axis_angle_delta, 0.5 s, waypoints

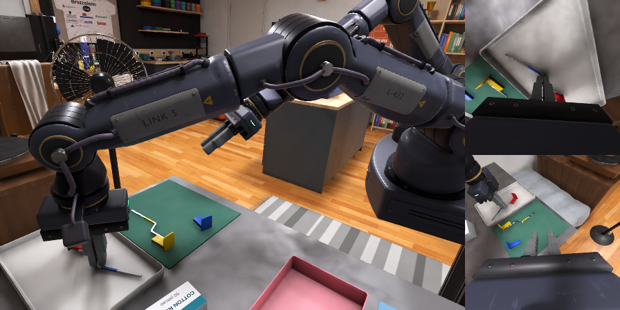R 494 383 132, 53 56 -63, 73 -69 0, 18. L 514 661 19, 13 -9 -99, 66 75 2, 2. Camera 155 846 356, 47 -79 -39, -85 -52 4

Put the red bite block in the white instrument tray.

right position: 0.0 0.0 0.0; rotation: -0.90 0.44 -0.06 0.1
left position: -0.1 -0.1 -0.1; rotation: 0.23 -0.49 0.84 0.3; gripper: 1.4
